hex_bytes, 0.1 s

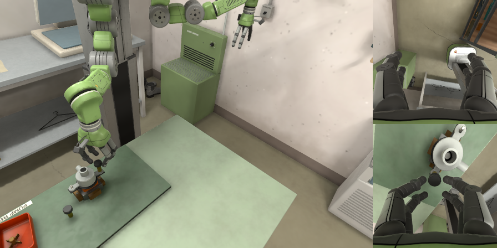R -249 622 512, 0 100 0, -98 0 21, 32, tips 19 -24 147, 18 24 147, -18 24 146, -18 -24 146. L 345 458 1259, 0 100 0, -52 0 -86, 126, tips 18 74 147, 18 -74 147, -18 -74 147, -18 74 147. Base. Camera 745, 5 65 75, 100 -8 0

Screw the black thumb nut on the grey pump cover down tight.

8048248037FD7FF5E0BF9800800800800800800800800800800800800800800800800800800000800800800800800800800800800800800800800800800
